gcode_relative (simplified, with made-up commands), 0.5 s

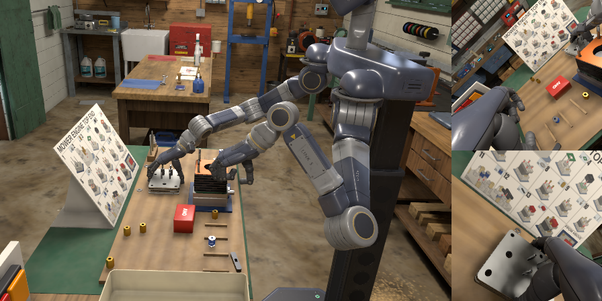R 602 -100 30, 1 0 -100, 100 0 1, 96, tips 15 -6 124, 21 113 120, 4 112 122, -12 112 119, -28 105 102. L 393 267 226, 0 0 -100, -99 16 0, 24, tips 17 -19 106, 16 -74 108, 6 -43 74, -10 -40 66, -22 -39 59. Base. Camera 456 1158 722, -4 -91 -41, -100 2 6

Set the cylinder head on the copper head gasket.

T1 G91 G1 X0.1 Y-0.7 Z28.5 A0.0 B0.0 C0.0 S88.9
T2 G91 G1 X0.5 Y-0.1 Z-0.2
